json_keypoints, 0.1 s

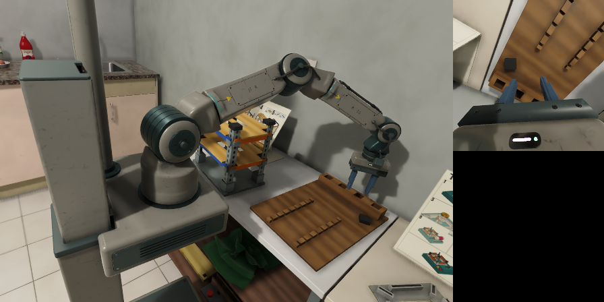R 685 -191 129, -1 0 -100, -64 76 1, 49. Base. Camera -148 -513 604, 52 71 -47, 83 -54 11
{"arm": {"points": [685.9, -190.8, 249.4, 707.1, -217.3, 129.2, 662.5, -164.3, 129.6]}, "base": [0.0, 0.0, 0.000]}

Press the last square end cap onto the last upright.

{"arm": {"points": [699.0, -230.5, 216.1, 719.1, -259.2, 96.3, 678.3, -203.3, 96.0]}, "base": [-0.1, 0.0, 0.000]}
